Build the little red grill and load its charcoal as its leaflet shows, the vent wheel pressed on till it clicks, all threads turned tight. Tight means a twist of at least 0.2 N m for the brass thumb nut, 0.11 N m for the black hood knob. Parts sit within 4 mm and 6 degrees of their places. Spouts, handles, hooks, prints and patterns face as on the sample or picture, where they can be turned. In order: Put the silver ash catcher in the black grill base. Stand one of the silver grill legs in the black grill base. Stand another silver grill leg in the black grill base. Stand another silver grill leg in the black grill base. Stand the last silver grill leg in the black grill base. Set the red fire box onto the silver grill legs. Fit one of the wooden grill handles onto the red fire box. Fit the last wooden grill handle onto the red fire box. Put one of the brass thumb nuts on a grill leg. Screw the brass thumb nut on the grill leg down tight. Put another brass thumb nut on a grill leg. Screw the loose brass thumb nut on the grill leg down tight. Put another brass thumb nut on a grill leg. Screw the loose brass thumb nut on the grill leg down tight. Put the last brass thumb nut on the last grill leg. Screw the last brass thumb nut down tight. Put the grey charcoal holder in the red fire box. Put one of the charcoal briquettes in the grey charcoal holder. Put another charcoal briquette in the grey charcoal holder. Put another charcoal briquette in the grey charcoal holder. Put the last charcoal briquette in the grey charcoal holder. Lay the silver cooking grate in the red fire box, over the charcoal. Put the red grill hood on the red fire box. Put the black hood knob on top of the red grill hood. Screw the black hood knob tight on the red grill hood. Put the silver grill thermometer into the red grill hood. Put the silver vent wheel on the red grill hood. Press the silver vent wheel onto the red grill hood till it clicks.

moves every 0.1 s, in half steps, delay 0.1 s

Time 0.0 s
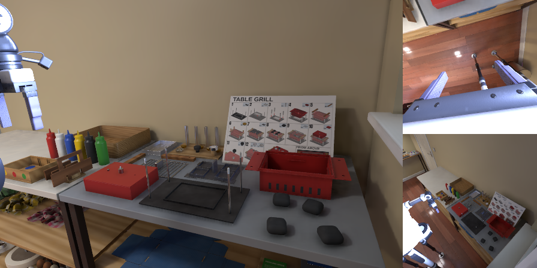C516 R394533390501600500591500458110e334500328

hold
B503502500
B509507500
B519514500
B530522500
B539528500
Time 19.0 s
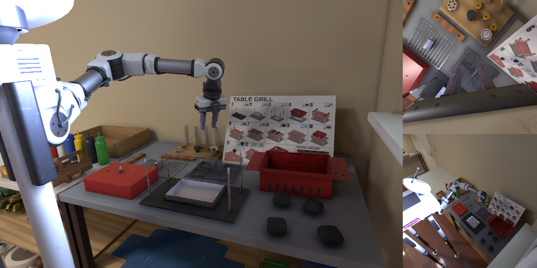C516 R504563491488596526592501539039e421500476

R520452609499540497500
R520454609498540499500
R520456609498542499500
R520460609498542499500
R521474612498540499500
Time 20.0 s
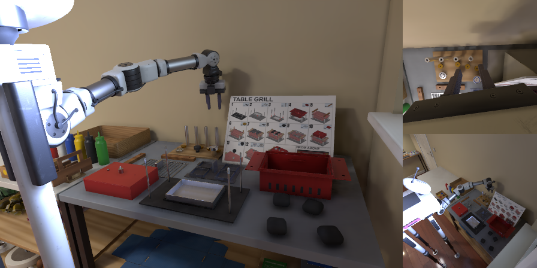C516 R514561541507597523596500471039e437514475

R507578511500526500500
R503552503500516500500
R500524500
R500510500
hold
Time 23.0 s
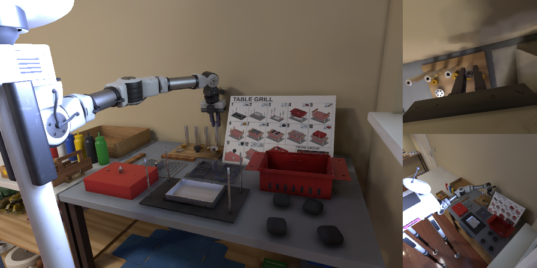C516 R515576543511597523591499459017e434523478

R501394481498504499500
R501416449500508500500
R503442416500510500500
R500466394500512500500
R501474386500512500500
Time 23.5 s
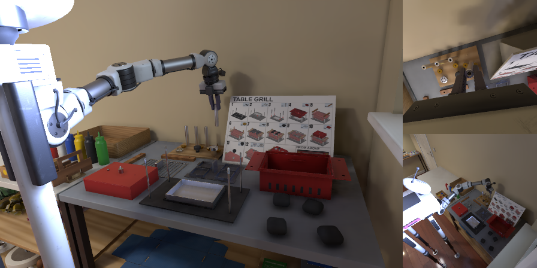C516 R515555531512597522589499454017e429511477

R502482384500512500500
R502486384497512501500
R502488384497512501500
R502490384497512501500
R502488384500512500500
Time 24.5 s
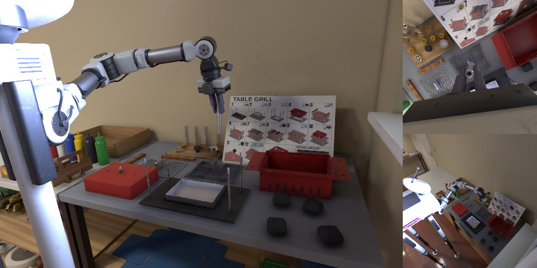C516 R514548470517597519577499436017e417501477

R502488384499514502500e530500494
R502490384498512499500e537516498
R502490384498512499500e543510494
R502488384500512500500
R502486384500512500500
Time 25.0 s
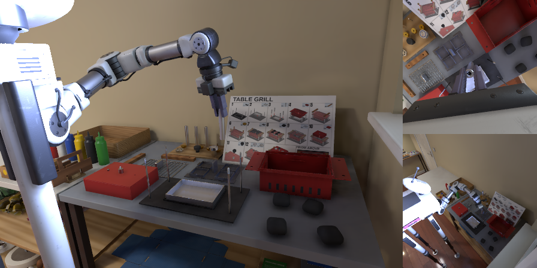C516 R514545444518597517570499429017e423501476

R502488384500512500500
R501488386497512501500
R501488386499514502500
R501488392500512500500e564500470
R501490403500510500500e567516473
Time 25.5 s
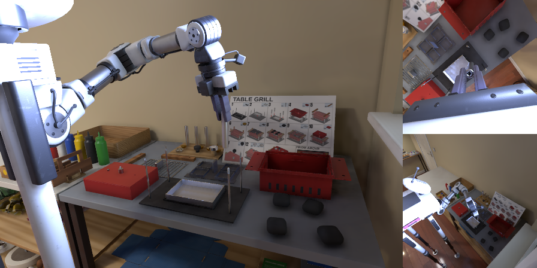C516 R514542412519597515561500421017e440496467

R503494429498506499500e551516478
R502496454498504499500
R499496478
R499498491
hold
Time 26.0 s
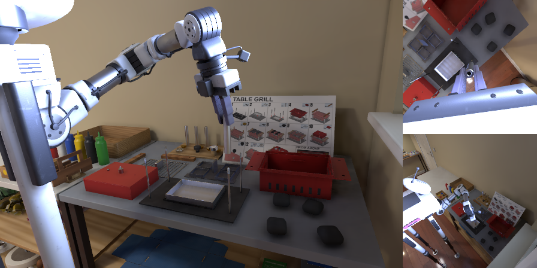C516 R514541401520597514559499419017e447497464

hold
hold
R499518502
R499538502
R500550500
R500544500
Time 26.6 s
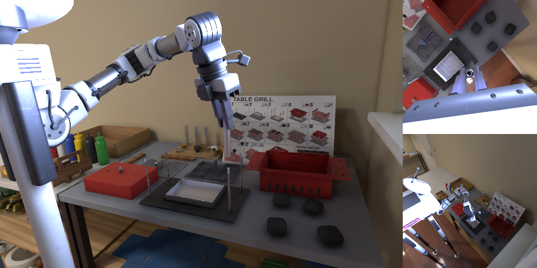C516 R514545401520597514559499419017e447499464

R500536500
R500528500
R500532500
R500542500
R500554500
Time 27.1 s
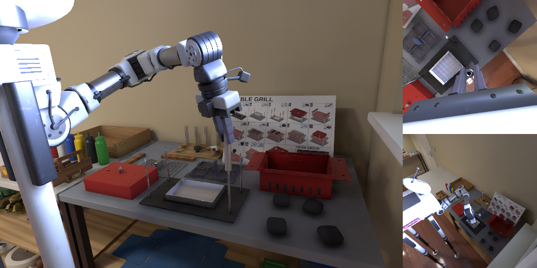C516 R514554401520597514559499419017e448503465

R500560500
R500562500
R500562500
R500562500
R500562500
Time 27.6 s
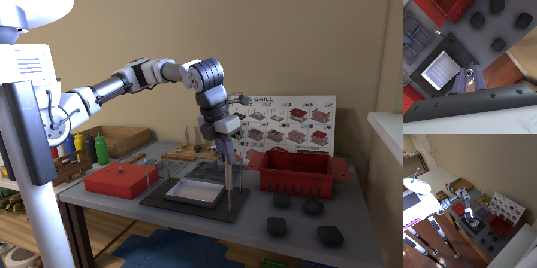C516 R514570401520597513559499419017e450510467

R500562500
R500560500
R500552500
R500540500
R500522500
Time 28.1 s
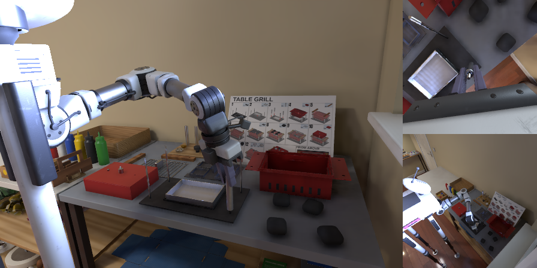C516 R514585401520597513559499419017e452517467

Re502510501
hold
hold
hold
R500502500499500502515
hold
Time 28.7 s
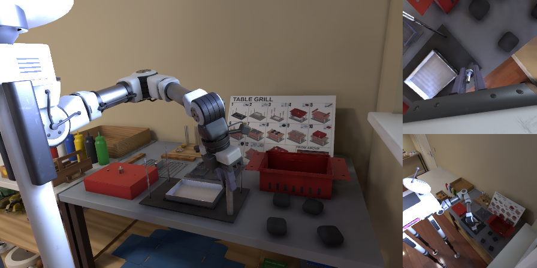C516 R514586401520597513559499419017e452518467

hold
hold
hold
R500500500
hold
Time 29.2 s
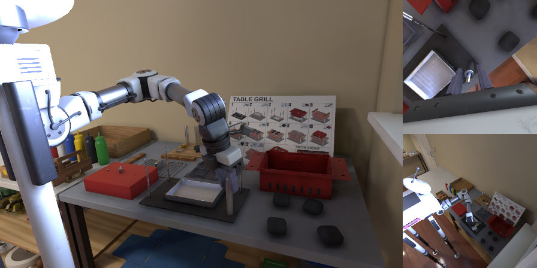C516 R514587401519597513559499419032e452518467

hold
hold
R500480500
R500456500
R499426502
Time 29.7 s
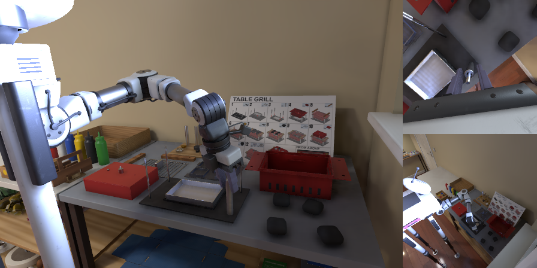C516 R514586401519597513559499419032e452517467

R500410506500498500500
R498402529500494500500
R495410556500490500500
R490434586500488500500e438484529
R490460603500488500506
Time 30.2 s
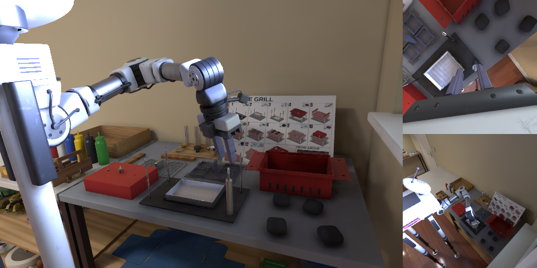C516 R513563409519597514562499422032e442506470

R491484614500488500500
R489498617502488501500
R487508617502488501500
R487512617500490500500
R488514615500490500500
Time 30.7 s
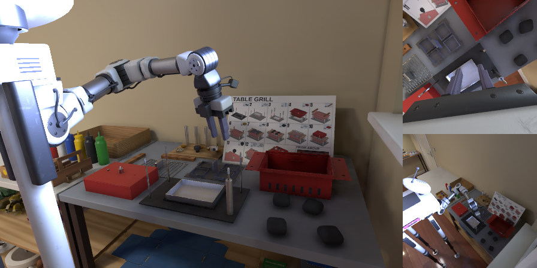C516 R511560437518597516570499428038e424510478

R488514615500488500500
R488512615502488501500
R490512616502488501500
R490514616500490500500
R488514615500488500500
